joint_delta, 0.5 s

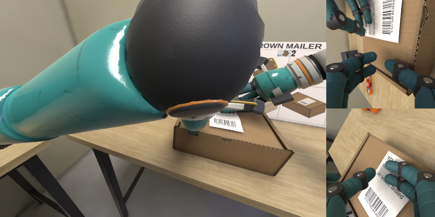R joints 48 28 -22 88 73 -73 93, 533 -26 109, 16 74 -66, 60 -60 -53, 13, tips 0 -16 145, 12 15 146, -12 13 145. L joints 49 26 -57 125 -3 -100 70, 455 34 118, 79 -5 -61, -61 2 -79, 12, tips 0 15 145, 12 -14 146, -12 -14 146. Torso joints 474. Base. Head 20 30. Camera 191 31 271, 82 29 -50, 34 -94 0

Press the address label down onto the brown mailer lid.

R472510499547489497522523t500501500i500500500m500545504 L472563561494592578475500t500500500i500500500m500500500 T499 B500500500
